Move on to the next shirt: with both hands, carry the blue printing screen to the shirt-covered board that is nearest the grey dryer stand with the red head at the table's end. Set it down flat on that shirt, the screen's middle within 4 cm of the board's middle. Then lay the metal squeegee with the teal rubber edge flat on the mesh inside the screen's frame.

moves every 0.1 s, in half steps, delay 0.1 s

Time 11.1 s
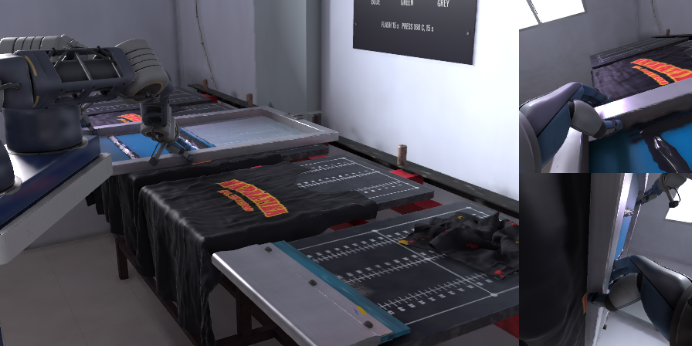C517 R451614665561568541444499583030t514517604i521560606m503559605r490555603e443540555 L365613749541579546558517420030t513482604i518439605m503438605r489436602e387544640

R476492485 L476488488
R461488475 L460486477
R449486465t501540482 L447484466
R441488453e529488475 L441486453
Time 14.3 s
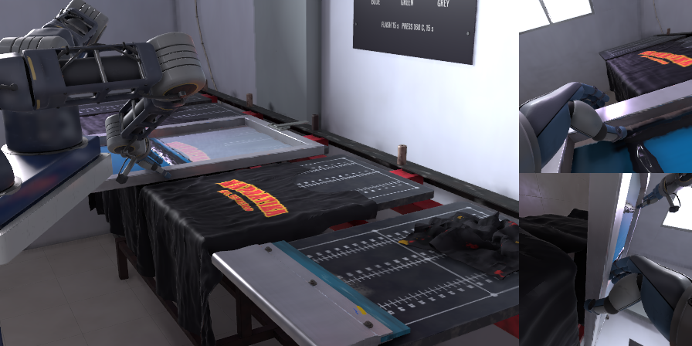C517 R441613629562567540445502584053t513507604i517572605m504572605r489573602e464535532 L360612716540579547558517421053t513494604i518428605m503427605r489427603e399523639

R534496515498506496500 L589498543
R534498515500506494500e495500506 L589500543e548504496
R533498517500504494500e495502506 L589500541e546506495
R533498517498504496500e495502512 L589498541e546512495
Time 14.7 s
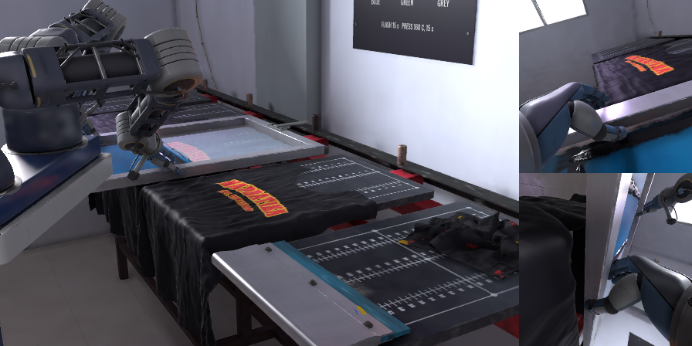C517 R448613633566565537449504586053t513507604i517572605m504572605r489573602e463534534 L379612725540579546559517421053t513494604i518428605m503427605r489427603e410523639

R533498517497506495500 L590498542e545514493
R533498517498506493500 L587498542e542518493
R533498517500504494500 L587498542
R534498515498504496500 L587496542e549536491
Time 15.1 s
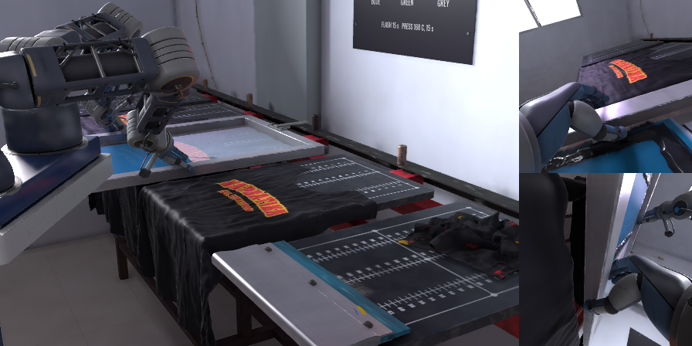C517 R456613637570563533452507587053t513507604i517572605m504572605r489573602e461534537 L399612735540579546558517421053t513494604i518428605m503427605r489427603e419527637

R534498515498506496500 L587498542
R530496514500506494500 L578498537
R522498511 L559498529e525534492
R513502506500502497500t500504500i500499500m500499500r500498500 L537500518t500496500i500502500m501501500r500502500
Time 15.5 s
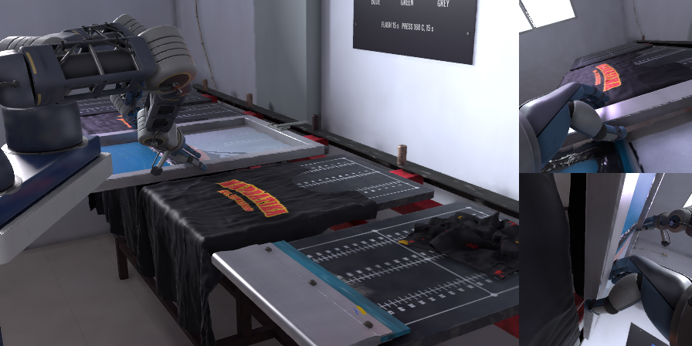C517 R463613640573561530455510589053t513507604i517572605m504572605r489573602e459533539 L415612743540579546559517421053t513494604i518428605m503427605r489427603e426535636

R504508501t500510500i500496500m500497500 L515508507t500489500i500506500m501503500
R498510499t500504500i500498500m500499500 L500510500t500495500i500503500m500502500
Rt499498500 Lt500502500i500499500
Ri501501500 Li500498500
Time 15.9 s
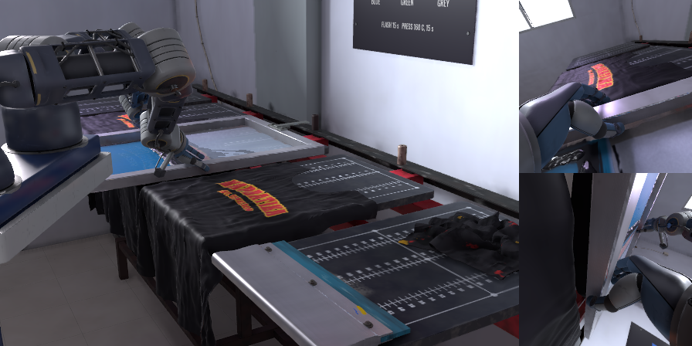C517 R463614641573561530456510589046t513512604i516570605m504570605r489571602e458535540 L418614744540579546558517421044t513487604i518431605m503429605r489429603e427538635

Lt499506500
Ri502501500
R495500496t500504500i501498500m500499500r500497500 L497496497t499498500i500501500m500501500r500503500
R492498494t501512499i501494500m500497499 L493494496t500489499i500505500m500503500e507502498
R490498494t502522497i501488499m500494499r500494500 L493494496t501479497i500511499m500506499r500506500e512506495
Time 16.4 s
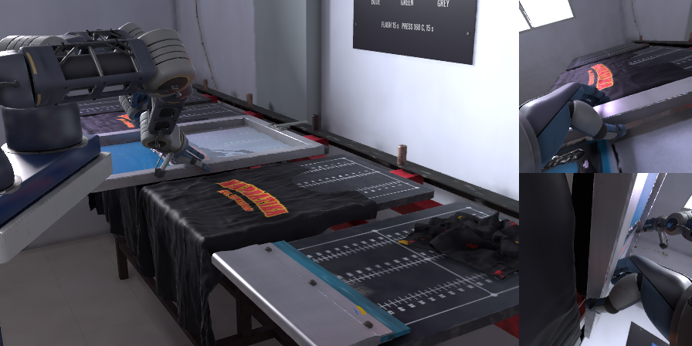C517 R463614641573561530456509589047t512511604i517570605m504570605r489570602e459535540 L417614744540579546559517421047t513490605i518431605m503430605r489430603e428538635

Rt503533490i500480497m500489498r500494500 Lt502467490i499519496m500511497r500506500
R494500498t504537484i500478494m500487497r500494500 L494496500t503463485i499521495m500512497
Rt504533486i500477494 Li499521494r501507498
Rt504534484i500474492m500487497r500495500 Lt504464484i500525493m501513498r501508498
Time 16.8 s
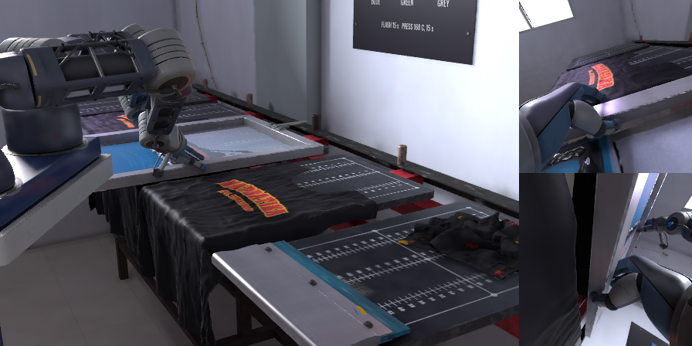C517 R463614640573561530456510589030t513522603i517564605m503564604r489563602e459535539 L417614744541579546558517420031t513479604i517436605m503435604r489434603e429539635

Rt504534484i500473492 Lm501513497
Rr501494498 Lt505464483r500507499
Rt504535483r501494498
R497496497 L497494497
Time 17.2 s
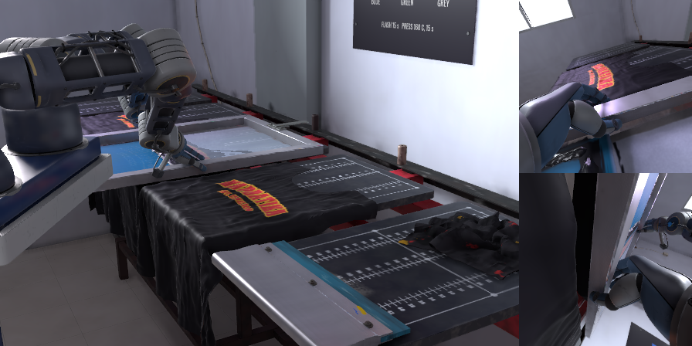C517 R462614640573561530456510589030t513521604i516563605m503563605r489559602e459535540 L417614744541579546558516420030t513480604i518437605m503436605r489435602e428538635

R497492497 L497490497
R497484497 L498484499
R498474499r500496499e501484498 L498474499
R500466500e501476496 L498466499e514482496
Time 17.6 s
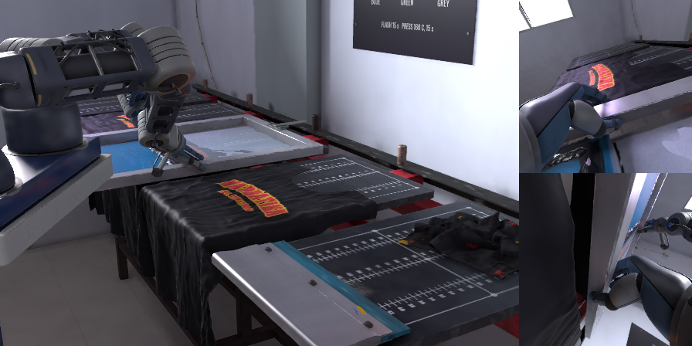C517 R462612640573561530455510589030t514521604i516564605m503563605r489559602e459533539 L417612744541579546558516420030t513480604i518437605m503436605r489435602e428536635

R498464499e501476496 L497464500e512480495
R497464497500502500500e500474497 L498464499e508478496
R498464499e500474497 L497462497e505474497
R497476497 L497476497502498501500e505484497
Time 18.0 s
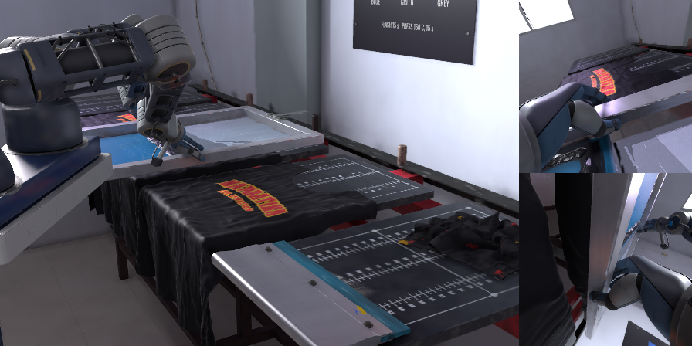C517 R462606640573561529456510589030t513521604i516564605m503563605r489559602e459528539 L417605744541579546558516420030t513480604i518438605m503436605r489435602e430532634

Le501492498
hold
L496494499
hold
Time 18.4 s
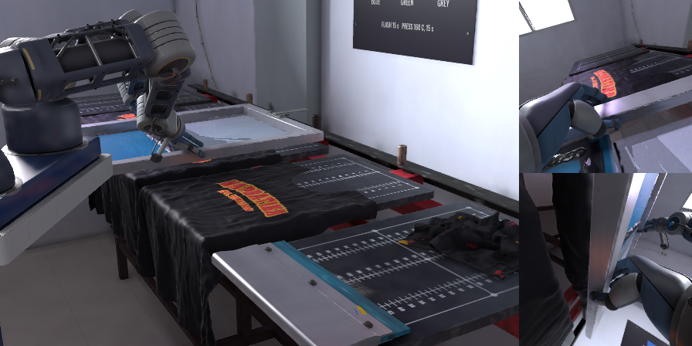C517 R462605640573561529456510589030t513521604i516564605m503563605r489559602e459527539 L417605744541579546558517420030t513480604i518438605m503436605r489435602e429530634

hold
hold
hold
hold
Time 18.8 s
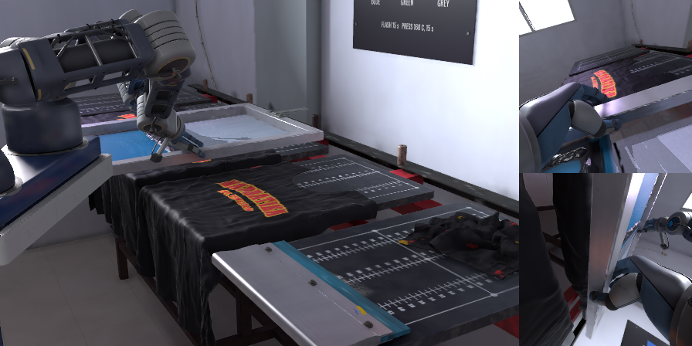C517 R462605640573561529456510589030t513521604i516564605m503563605r489559602e459527539 L417604744541579546558517420030t513480604i518438605m503436605r489435602e429530634

R506494487 L505494488
R515494476 L515494476
R525494464 L527494465e555498475
R528494458t502536483r501497500 L529494459e567504467
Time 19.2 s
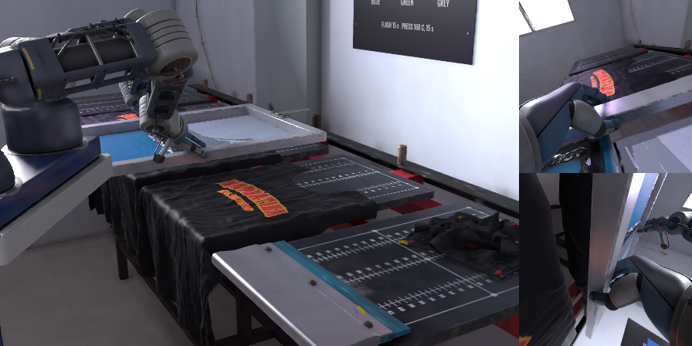C517 R465605636573561529456510589030t513521604i516564605m503563605r489559602e461526535 L420604740541579546558517420030t513480604i518438605m503436605r489435602e435529632

R537492447 L538492448e581512456
R543492439 L543492439e589514444
R550490427500502500500 L552492429502500501500e595524434
R556488421e521488460 L557488423e597532419
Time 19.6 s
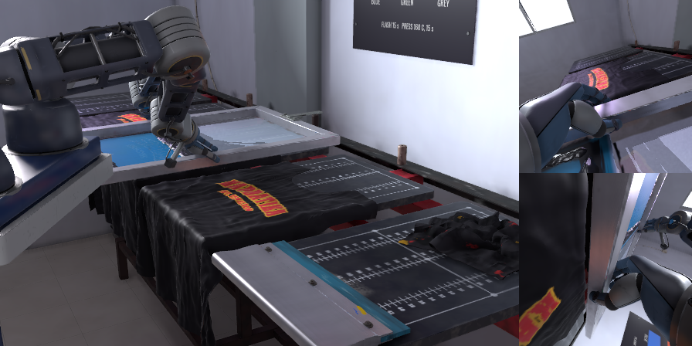C517 R475604624573561529456510589030t513521604i516564605m503563605r489559602e468524523 L430604728541579546558517420030t513480604i518438605m503436605r489435602e453532621

R559492417e533494418 L563490419e594540409
R561492415 L562492416e584542406
R562490414 L565490416t506463482i499523492e576546397
R561494415500502500500 L562496416e566550393
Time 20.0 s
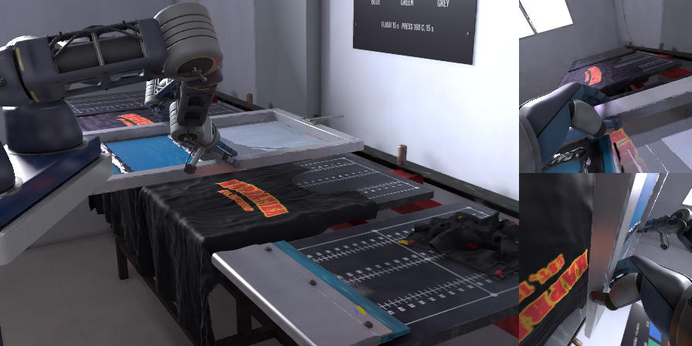C517 R489603606574561529456510589030t513521604i516564605m503563605r489559602e475522505 L444603711541579546558517420030t513480604i518438605m503436605r489435602e472540601

R561496415 L564496415e556538393
R562496416 L562496416502500501500e545532397
R562492416 L562494416e538528393
R561494415 L562496416e531516395
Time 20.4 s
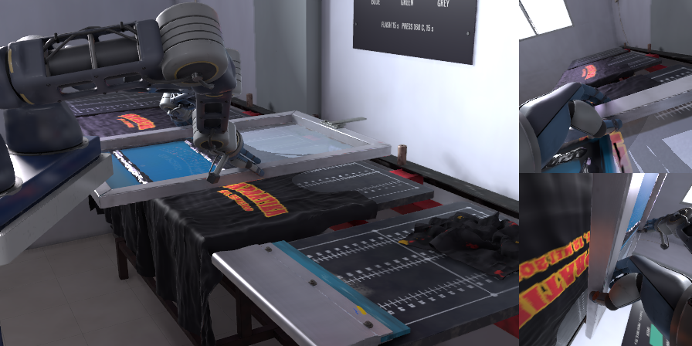C517 R503603589574561529457510590030t513521604i516564605m503563605r490559602e477522487 L458603693541579546557517420030t513480604i518438605m503436605r489435602e482548578

R561496415500502500500 L564496415e523508401
R561496415 L564496415e517502402
R561496415 L564496415e512494405
R561494415 L564496418e508486407
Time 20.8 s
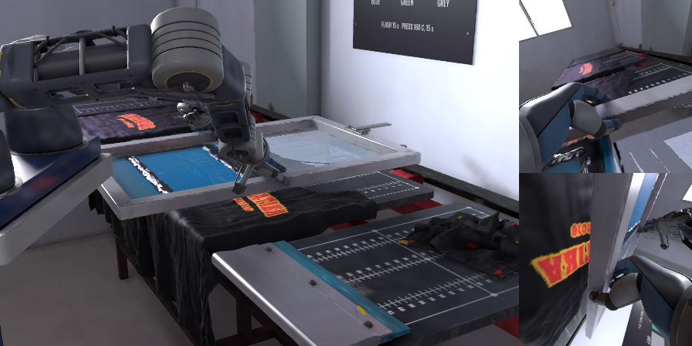C517 R517603571574561528457510590030t513521604i516563605m503563605r490559602e477523471 L473603676541579546557517420030t513480604i518437605m503436605r489435602e486549557

R561496415500502500500 L564496418e504472414
R562496416 L564496418e502456420
R557494423 L557494423e499446436
R551498430t501536483i501474492r500496499e493506474 L551498430500500500500e497452448
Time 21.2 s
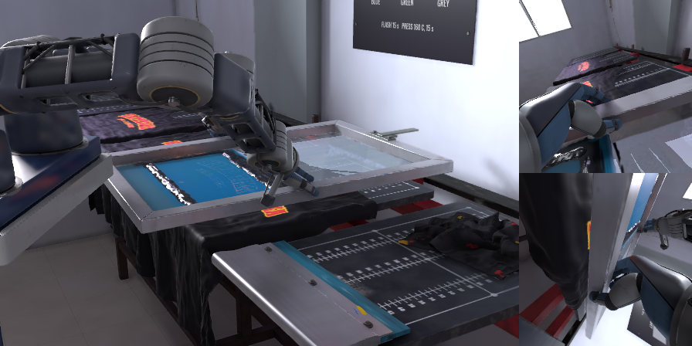C517 R529604556574562528458510590030t513521604i516564605m503563605r490559602e475525461 L485603660541579546557517420031t513480604i518438605m503436605r489435602e487545543

R535514449e495522475 L537514450e496480465
R525530464e497544476 L525534467
R513538482498500496500e501548490 L511538483
R501538496e503542497 L500536497
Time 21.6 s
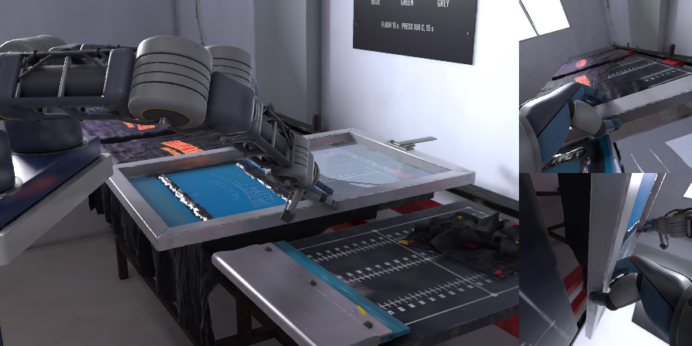C517 R536608546574561528458510590030t513520604i518563605m503562605r489559602e474531455 L493608651541579545556517419030t513480604i518437605m503436605r489435602e486541535

R496528499e502530504 L496526502e499518504
R498516499500500500500t500529489i499481495m501491498r500498500e502516504 L497518500t504471489i499518495m500509498r501505499e497522500
R498508499t499510497i500493499m500497499r500499500e502508504 Lt501489498i500506499m500503499r500502500e498514499
Rt500499500i500501500m500501500r500501500e500502503 Lt500501500i500499500m500499500r500499500e500504500
